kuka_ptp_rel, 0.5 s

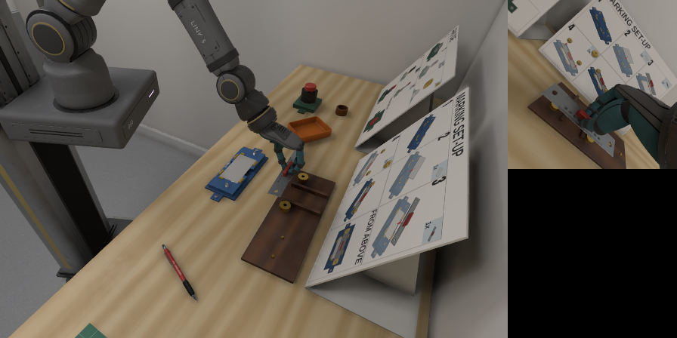R joints 2 38 -13 107 4 -8 10, 569 -130 84, 12 -4 -99, 91 -39 13, 4, tips 13 29 104, 17 46 105, 3 47 105. Torso joints 581. Camera 512 -654 539, -3 74 -67, 100 8 4

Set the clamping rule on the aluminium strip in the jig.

PTP_REL {A1 -8.22, A2 -3.38, A3 -3.38, A4 13.62, A5 5.67, A6 -1.80, A7 -0.96}
GRIP(0.0)
